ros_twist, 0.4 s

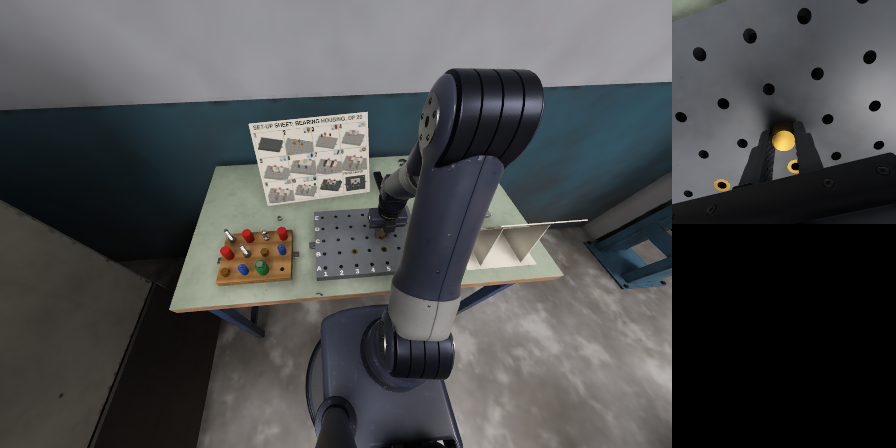R 409 -45 46, 0 0 -100, -1 -100 0, 24. Base. Head -5 55. Camera 13 147 695, 57 -5 -82, -8 -100 0

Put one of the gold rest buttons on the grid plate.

twist: {linear: {x: -0.001, y: 0.000, z: -0.002}, angular: {x: 0.00, y: 0.01, z: 0.00}}
gripper: {position: 0.038}
cmd_vel: {linear: {x: 0.000, y: 0.000}, angular: {z: 0.000}}
head: {pan: 0.00, tilt: 0.00}
